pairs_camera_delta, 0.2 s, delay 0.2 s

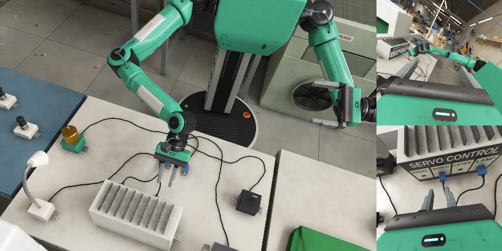R -77 185 977, -28 93 23, -95 -30 9, 29. L 382 -70 873, -99 -15 6, 16 -95 27, 110. Camera 993, 11 -58 -80

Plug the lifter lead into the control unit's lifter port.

R: position x=+55 y=-53 z=+60 rotation rx=+1.0 ry=-0.8 rz=-1.5 | L: position x=+0 y=+0 z=+0
